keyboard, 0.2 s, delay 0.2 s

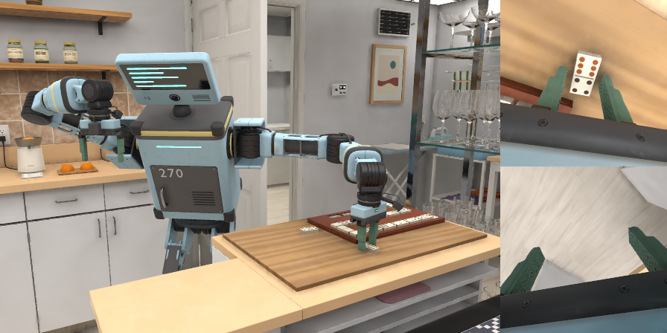R -467 208 1270, 0 100 0, 99 0 -15, 110. L 337 442 1122, 0 100 0, -77 0 -64, 43. Base. Camera 470, 0 18 98, 100 1 0

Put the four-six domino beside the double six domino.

L> x28
